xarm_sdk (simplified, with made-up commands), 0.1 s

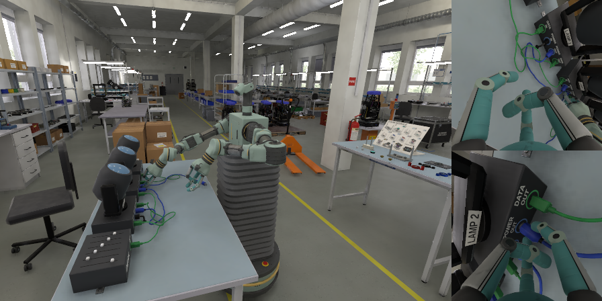R 692 32 898, 65 -9 -76, -74 13 -66, 28, tips 0 29 102, 17 8 152, -16 10 152. L 472 383 1019, 65 0 -76, 76 0 65, 36, tips 0 -28 102, 22 -12 147, -21 -13 147. Base. Camera 584 1410 1505, -27 -92 -29, -96 28 1
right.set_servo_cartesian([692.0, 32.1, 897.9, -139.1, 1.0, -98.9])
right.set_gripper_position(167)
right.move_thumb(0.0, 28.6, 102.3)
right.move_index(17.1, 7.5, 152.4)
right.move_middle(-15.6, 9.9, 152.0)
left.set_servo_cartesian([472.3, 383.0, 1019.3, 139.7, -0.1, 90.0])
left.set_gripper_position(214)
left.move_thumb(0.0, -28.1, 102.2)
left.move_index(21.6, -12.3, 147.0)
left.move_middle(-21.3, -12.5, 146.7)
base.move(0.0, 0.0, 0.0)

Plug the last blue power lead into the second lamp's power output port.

right.set_servo_cartesian([696.2, 30.2, 897.2, -138.7, 1.0, -99.1])
right.set_gripper_position(256)
right.move_thumb(0.0, 28.4, 101.5)
right.move_index(27.1, 15.5, 150.4)
right.move_middle(-26.6, 15.9, 150.0)
left.set_servo_cartesian([473.1, 383.0, 1018.8, 139.8, -0.2, 90.0])
left.set_gripper_position(215)
left.move_thumb(0.0, -28.8, 101.8)
left.move_index(21.4, -12.6, 147.0)
left.move_middle(-21.5, -13.3, 146.9)
base.move(0.0, 0.1, 0.0)
